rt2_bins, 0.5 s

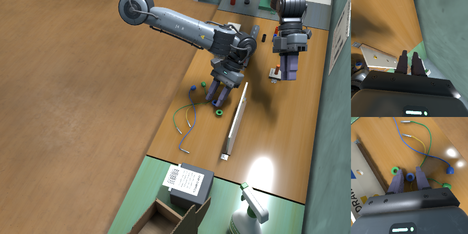R 392 -46 30, 33 -48 -81, -83 -56 -1, 34. L 459 160 167, 69 -14 -71, 71 31 63, 16. Camera 1090 -288 888, -60 9 -79, 18 98 -3

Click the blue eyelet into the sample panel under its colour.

0 128 128 126 128 128 128 254 128 128 128 128 128 128 213
